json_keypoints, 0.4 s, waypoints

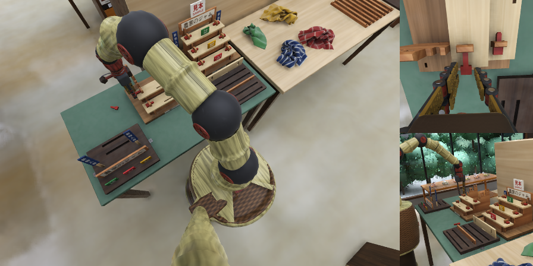R 684 160 123, 1 0 -100, -100 0 -1, 32. Base. Camera 26 161 911, 29 -21 -93, -57 -82 0
{"arm": {"points": [682.8, 159.8, 242.7, 709.7, 159.6, 122.9, 657.7, 159.8, 122.5]}, "base": [0.0, 0.0, 0.000]}

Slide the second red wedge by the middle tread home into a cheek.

{"arm": {"points": [703.8, 173.9, 243.6, 729.1, 173.5, 123.5, 677.2, 173.2, 123.7]}}
